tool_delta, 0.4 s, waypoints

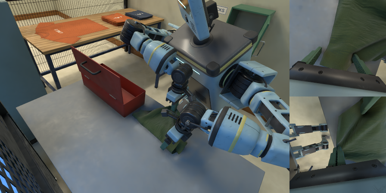R 186 565 571, 3 100 2, -70 4 -72, 2. L 154 592 404, -17 97 18, 70 -1 71, 99. Base. Camera 610, 4 66 75, 100 -7 0

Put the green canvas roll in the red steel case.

R500511509500500500498 L499500502500500500469 B500500500
